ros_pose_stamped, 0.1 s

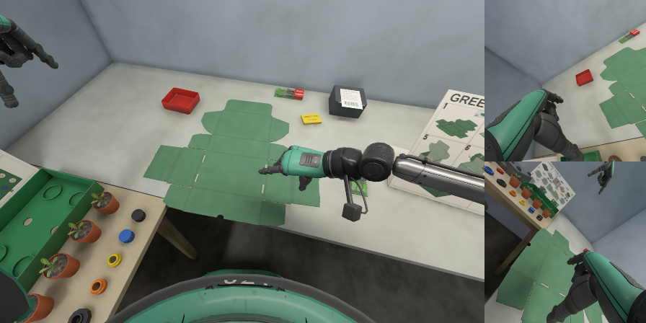R 372 -97 114, 21 20 -96, 27 93 25, 72, tips 15 -12 123, 15 106 124, 6 43 74, -10 40 66, -21 39 60. L 421 388 366, 0 0 -100, -100 0 0, 72, tips 15 12 123, 15 -106 124, 6 -43 74, -10 -40 66, -21 -39 60. Base. Head 1 51. Camera 104 2 569, 58 2 -81, 2 -100 0
right_pose: {position: {x: 0.3716, y: -0.0971, z: 0.1138}, orientation: {x: 0.147, y: 0.979, z: 0.114, w: 0.088}}
right_gripper: {position: 0.0718}
right_thumb: {thumb_x: 0.0151, thumb_y: -0.0123, thumb_z: 0.1230}
right_index: {index_x: 0.0154, index_y: 0.1055, index_z: 0.1238}
right_middle: {middle_x: 0.0062, middle_y: 0.0434, middle_z: 0.0744}
right_ring: {ring_x: -0.0097, ring_y: 0.0399, ring_z: 0.0663}
right_little: {little_x: -0.0215, little_y: 0.0391, little_z: 0.0597}
left_pose: {position: {x: 0.4208, y: 0.3880, z: 0.3661}, orientation: {x: 0.707, y: -0.707, z: 0.000, w: 0.001}}
left_gripper: {position: 0.0718}
left_thumb: {thumb_x: 0.0151, thumb_y: 0.0123, thumb_z: 0.1230}
left_index: {index_x: 0.0154, index_y: -0.1056, index_z: 0.1238}
left_middle: {middle_x: 0.0060, middle_y: -0.0434, middle_z: 0.0740}
left_ring: {ring_x: -0.0097, ring_y: -0.0400, ring_z: 0.0662}
left_little: {little_x: -0.0215, little_y: -0.0391, little_z: 0.0597}
base: {forward: 0.0000, left: 0.0000, turn_left: 0.000}
head: {pan: 0.024, tilt: 0.886}

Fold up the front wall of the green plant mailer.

right_pose: {position: {x: 0.3541, y: -0.1007, z: 0.1056}, orientation: {x: 0.164, y: 0.980, z: 0.108, w: 0.033}}
right_gripper: {position: 0.0717}
right_thumb: {thumb_x: 0.0149, thumb_y: -0.0120, thumb_z: 0.1231}
right_index: {index_x: 0.0156, index_y: 0.1056, index_z: 0.1242}
right_middle: {middle_x: 0.0062, middle_y: 0.0434, middle_z: 0.0743}
right_ring: {ring_x: -0.0098, ring_y: 0.0400, ring_z: 0.0661}
right_little: {little_x: -0.0213, little_y: 0.0391, little_z: 0.0597}
left_pose: {position: {x: 0.4210, y: 0.3881, z: 0.3663}, orientation: {x: 0.707, y: -0.707, z: -0.001, w: 0.001}}
left_gripper: {position: 0.0717}
left_thumb: {thumb_x: 0.0150, thumb_y: 0.0120, thumb_z: 0.1231}
left_index: {index_x: 0.0156, index_y: -0.1057, index_z: 0.1242}
left_middle: {middle_x: 0.0060, middle_y: -0.0434, middle_z: 0.0739}
left_ring: {ring_x: -0.0098, ring_y: -0.0400, ring_z: 0.0660}
left_little: {little_x: -0.0213, little_y: -0.0391, little_z: 0.0597}
base: {forward: 0.0000, left: 0.0001, turn_left: 0.000}
